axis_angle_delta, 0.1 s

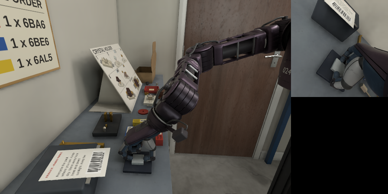R 556 148 5, 0 0 -100, 100 2 0, 15, tips 14 20 90, 14 58 91, 6 36 56, -8 34 51, -18 33 46. Base. Camera 511 456 310, 7 -93 -37, -100 -8 0

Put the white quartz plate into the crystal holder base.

position: 0.0 0.0 -0.1; rotation: -0.35 0.89 0.29 0.1; gripper: 0.1; thumb: 0.0 0.3 -0.1; index: 0.1 -0.4 -0.1; middle: 0.0 0.1 -0.2; ring: 0.0 0.1 -0.2; little: 0.0 0.1 -0.2
base: 0.0 0.0 0.0
